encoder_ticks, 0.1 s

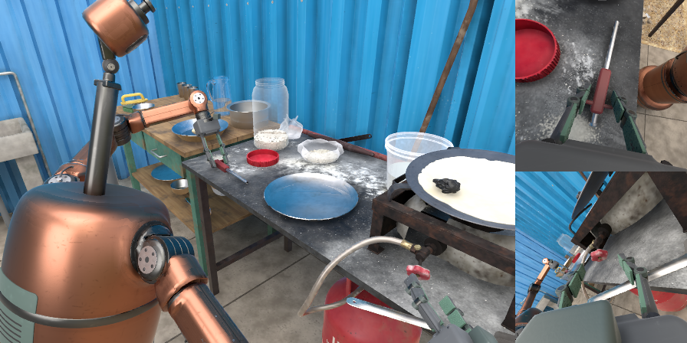R joints -11 61 99 70 126 -104 -17, 354 -786 878, 88 46 -12, 32 -77 -56, 77. L joints 118 57 -80 63 -47 90 -78, 739 70 834, -20 -49 -85, -93 37 0, 48. Torso joints 63. Camera -231 -783 1403, 74 51 -44, 55 -84 -4
1926,2739,3169,2846,3487,865,1855,77,3386,2700,1142,2767,1511,3067,1162,48,63

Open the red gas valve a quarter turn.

1926,2739,3169,2846,3486,865,1855,77,3383,2700,1142,2770,1510,3063,1163,48,63
